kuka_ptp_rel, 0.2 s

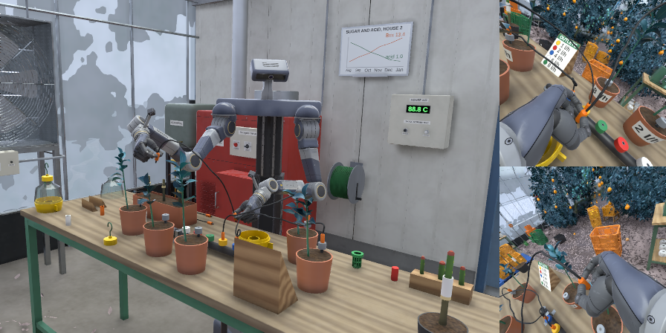R joints 22 64 14 59 44 -91 13, 665 -303 376, 15 81 -56, 98 -18 0, 2, tips 17 34 107, 19 57 108, 7 45 62, -10 44 56, -22 42 51. L joints 29 16 -67 92 -15 -37 101, 550 -39 130, 40 -75 -53, -89 -46 -1, 1, tips 18 -35 106, 19 -57 107, 6 -45 62, -10 -43 56, -22 -42 51. Torso joints 686. Base. Camera 2078 326 624, -97 -19 -18, -20 98 3

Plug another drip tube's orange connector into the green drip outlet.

R: PTP_REL {A1 1.36, A2 4.36, A3 0.47, A4 -6.92, A5 -0.01, A6 2.31, A7 -1.15}
R: GRIP(0.0)
R: SET_thumb({thumb_x 0.5, thumb_y 2.9, thumb_z -1.8})
R: SET_index({index_x 0.6, index_y -2.0, index_z -1.5})
L: PTP_REL {A1 -10.14, A2 1.93, A3 4.29, A4 -6.88, A5 -11.21, A6 0.94, A7 15.73}
L: GRIP(0.0)
